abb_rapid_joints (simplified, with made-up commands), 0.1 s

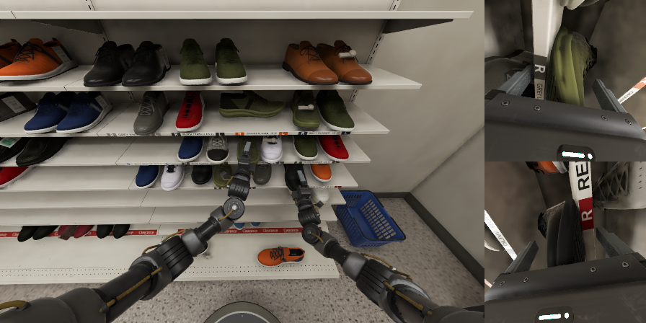R joints 23 22 -51 63 40 2 -49, 699 -289 732, 100 1 5, 5 0 -100, 110. L joints 33 -5 -51 74 36 -19 -77, 722 -29 890, 98 -20 3, -3 0 100, 110. Torso joints 672. Base. Head 0 42. Camera 133 0 1374, 74 0 -67, 0 -100 0
T_ROB_R: MoveAbsJ [23.4,22.1,-50.9,63.5,39.6,1.5,-48.8], v10, fine, tool0;
T_ROB_R: g_MoveTo 110.0;
T_ROB_L: MoveAbsJ [32.9,-4.7,-50.9,73.8,35.6,-19.0,-77.4], v10, fine, tool0;
T_ROB_L: g_MoveTo 110.0;
Set_torso [671.7];
Set_base [0.0,0.0,0.0];
Set_head [-0.1,42.0];

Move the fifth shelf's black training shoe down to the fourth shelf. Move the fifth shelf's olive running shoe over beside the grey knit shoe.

T_ROB_R: MoveAbsJ [26.7,21.0,-50.3,59.9,35.8,0.1,-47.8], v200, fine, tool0;
T_ROB_L: MoveAbsJ [36.2,-5.7,-49.0,68.0,32.3,-18.4,-74.6], v300, fine, tool0;
Set_head [0.0,42.0];
